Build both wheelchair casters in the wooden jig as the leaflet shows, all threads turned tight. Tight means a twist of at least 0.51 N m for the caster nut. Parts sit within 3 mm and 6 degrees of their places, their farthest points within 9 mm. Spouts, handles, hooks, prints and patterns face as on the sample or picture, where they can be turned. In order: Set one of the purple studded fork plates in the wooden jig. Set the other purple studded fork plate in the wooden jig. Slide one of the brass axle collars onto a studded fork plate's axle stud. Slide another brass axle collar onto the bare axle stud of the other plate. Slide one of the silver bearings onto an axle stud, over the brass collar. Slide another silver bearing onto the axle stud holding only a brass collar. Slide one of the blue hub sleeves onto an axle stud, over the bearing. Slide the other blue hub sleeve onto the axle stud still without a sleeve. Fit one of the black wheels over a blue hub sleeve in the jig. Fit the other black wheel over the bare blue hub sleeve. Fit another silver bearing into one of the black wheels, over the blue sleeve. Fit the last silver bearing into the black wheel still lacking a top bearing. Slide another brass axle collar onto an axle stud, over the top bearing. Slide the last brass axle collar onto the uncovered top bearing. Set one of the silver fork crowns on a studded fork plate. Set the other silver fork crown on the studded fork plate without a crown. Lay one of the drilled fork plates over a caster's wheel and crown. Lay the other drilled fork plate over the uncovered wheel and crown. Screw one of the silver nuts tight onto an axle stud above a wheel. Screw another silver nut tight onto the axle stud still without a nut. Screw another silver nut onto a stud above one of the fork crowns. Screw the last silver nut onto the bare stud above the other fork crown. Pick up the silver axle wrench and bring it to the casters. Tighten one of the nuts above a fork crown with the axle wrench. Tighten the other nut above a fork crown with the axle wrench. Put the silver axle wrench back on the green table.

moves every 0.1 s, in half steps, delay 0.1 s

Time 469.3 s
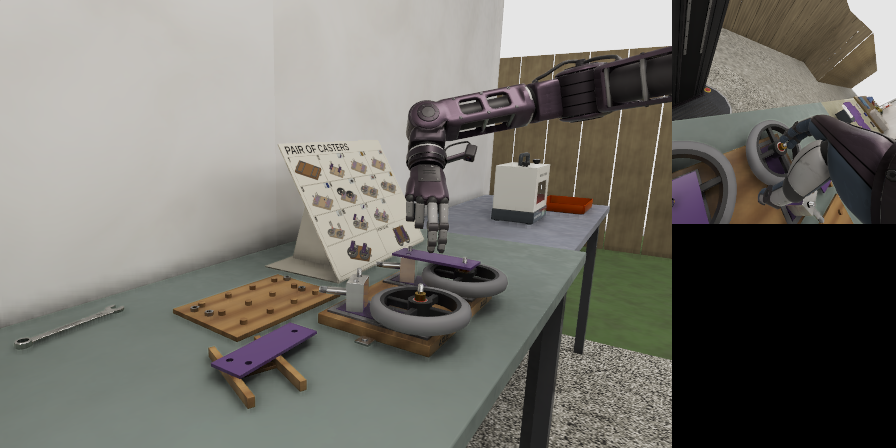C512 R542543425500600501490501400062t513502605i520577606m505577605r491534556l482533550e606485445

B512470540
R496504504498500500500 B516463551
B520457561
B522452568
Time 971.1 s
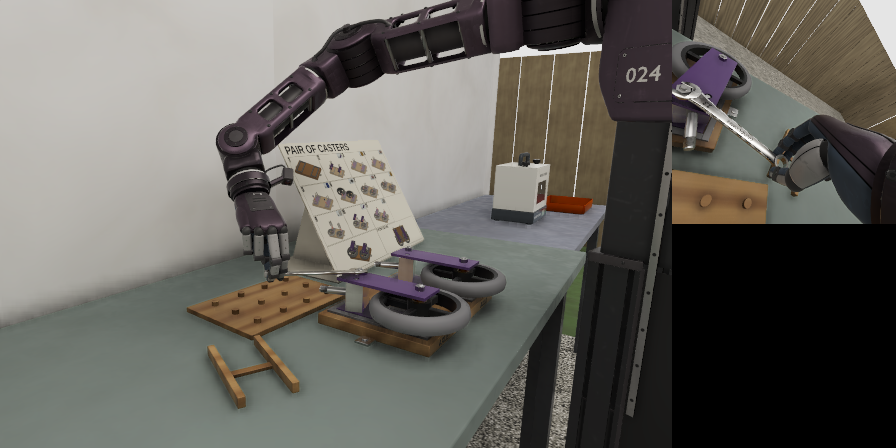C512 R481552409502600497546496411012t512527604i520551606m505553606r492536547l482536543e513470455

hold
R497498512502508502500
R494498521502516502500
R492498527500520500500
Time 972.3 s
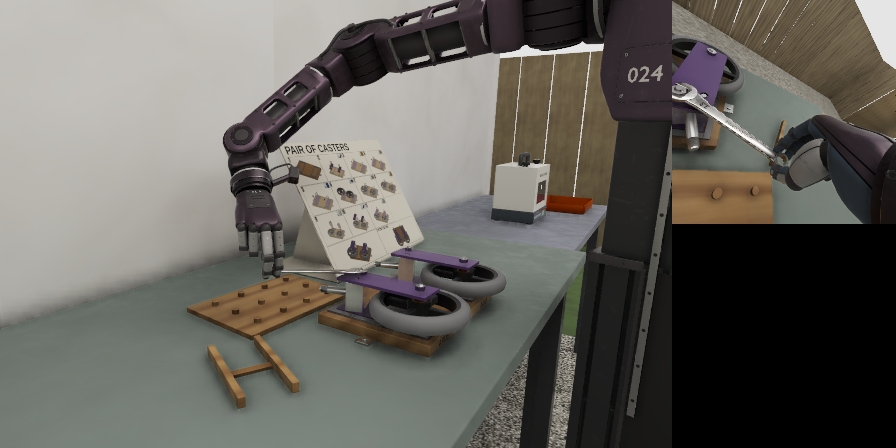C512 R479552413501600497534497406012t513530603i521554606m504555606r492536547l482536543e515470459

R512500479500474500500e486498475
R512500479500480502500m500488495
R511498483502486502500t502516495i498490497m501490496
R507498487504492502500t501515495i499493497m501493497
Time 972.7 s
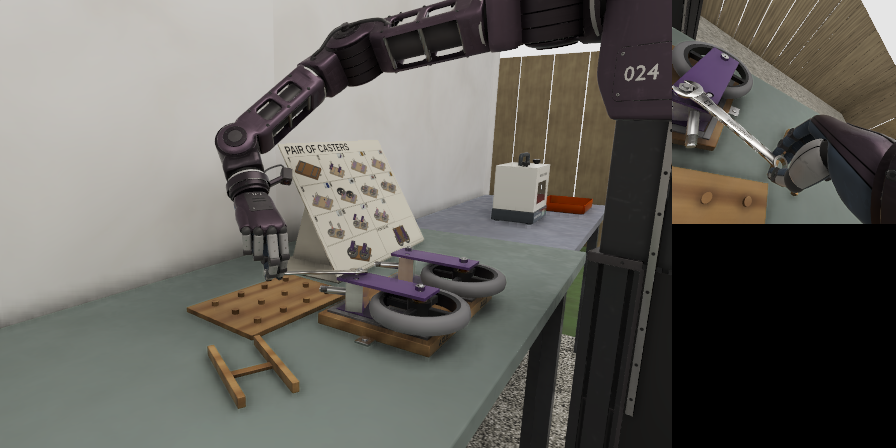C512 R481552409501600497548497412012t514525604i520550605m504550604r492536547l482536543e513470455

R501498492500496500500t501512496i499494498m501495498
R497500492494498497500t501513496
R497500492496498496500
R497498492502498502500m499494497
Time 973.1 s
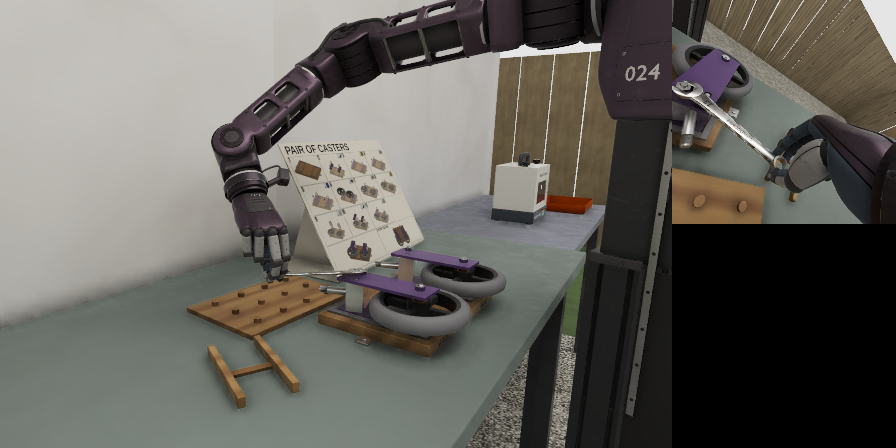C512 R481552407503600496551495414013t514525604i520550605m506551605r492536547l482536543e512470453

Rt501514496
Rm499493497
hold
Rt501515496i498493498
hold
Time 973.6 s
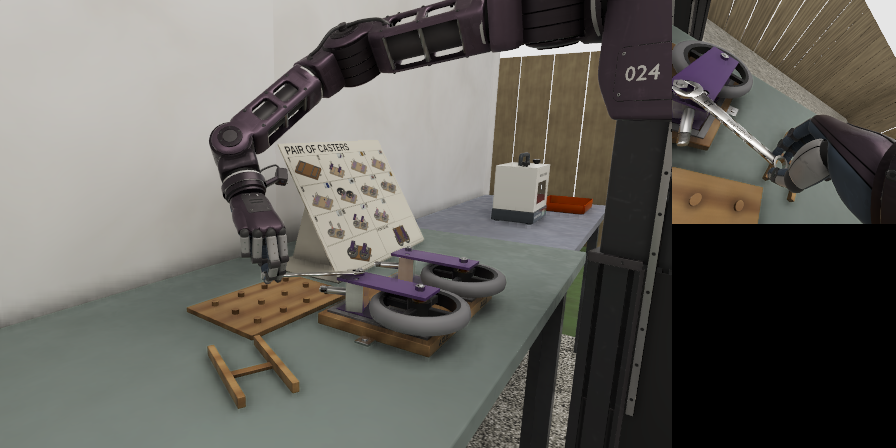C512 R480552407502600498552497414013t514525604i520550605m505551605r492536547l482536543e511470452

R500498498500502500500t501515495i498492497
R498498498t501516495
R498500496
R497500492m500492496
R495498490t501517494
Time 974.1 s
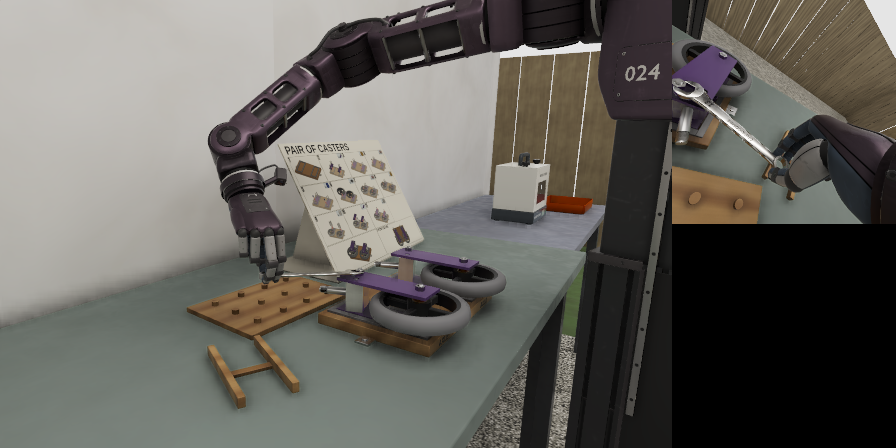C512 R480552406502600498551497414012t513525604i519550605m505551605r492536547l482536543e511470452

R495498490i499491497
R495498490
R495500490
R495500494
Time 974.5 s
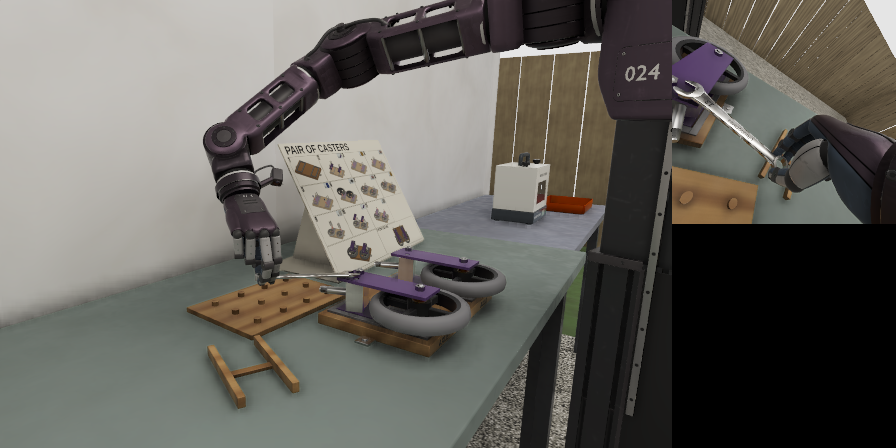C512 R478552405502600498551497414012t513526604i520550605m505551605r492536547l482536543e510471450

hold
hold
hold
R504496496500498500500
R507496493498494500500
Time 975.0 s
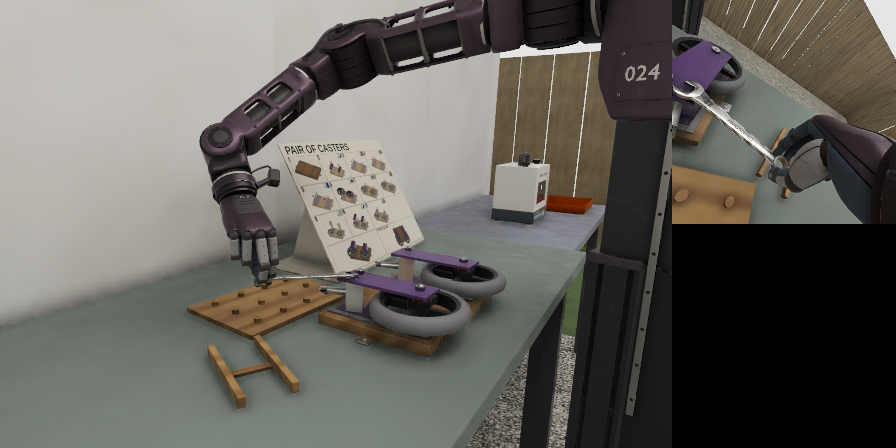C512 R477552404502600498551497414012t513526604i520550605m505551605r492536547l482536543e510471449

R513498483498488500500
R520498476500482500500
R523498470500476500500
R525498470500476500500
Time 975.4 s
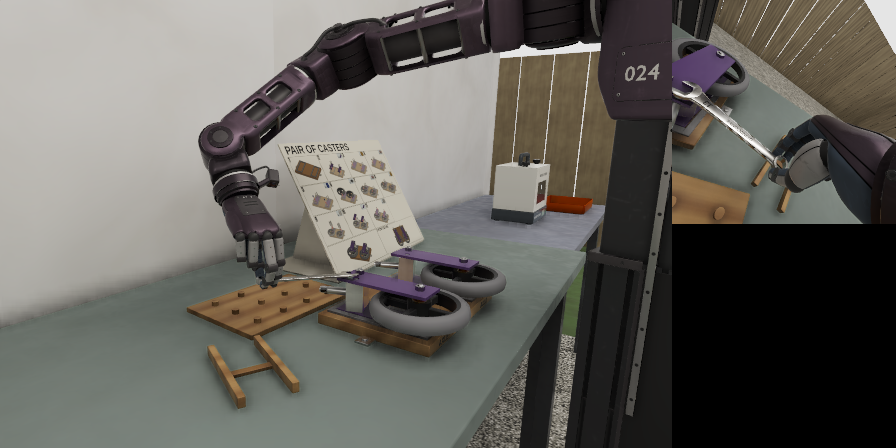C512 R480552400502600497559497420012t513526604i520550605m505551605r492536547l482536543e509472448

R528498473500484500500
R530498475500492500500
R530498479500496500500
R532498479500496500500e498492500
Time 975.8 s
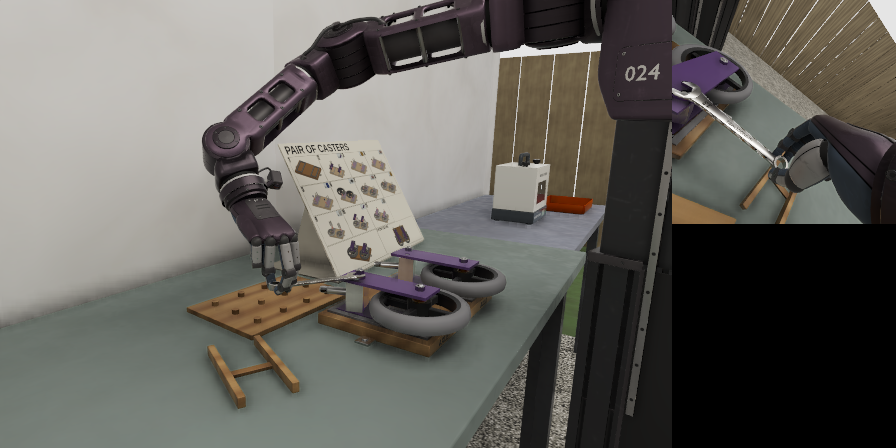C512 R485552395502600498567497426012t513526604i520550605m505551605r492536547l482536543e508472446

R536498477500492500500e498490498
R540500474500486500500
R540500474500482500500
R542500476500480500500
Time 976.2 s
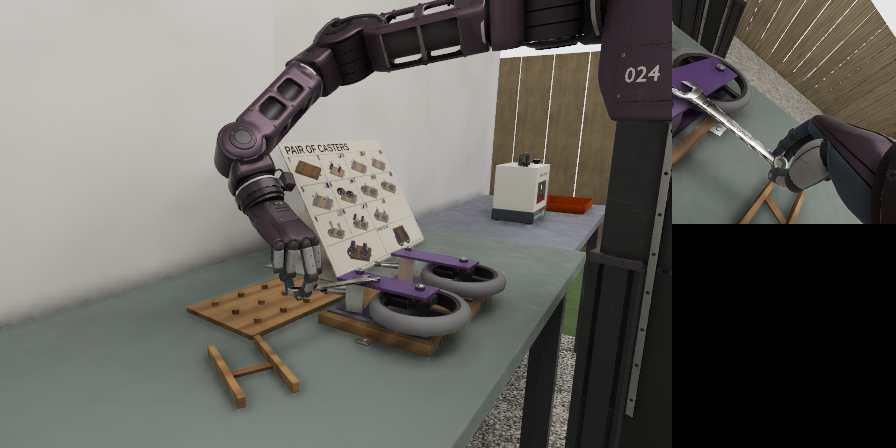C512 R493552390502600498573497432012t513526604i520550605m505551605r492536547l482536543e508470445

R542498476500480500500
R542498478500480500500
R540498480500482500500
R535500483500484500500
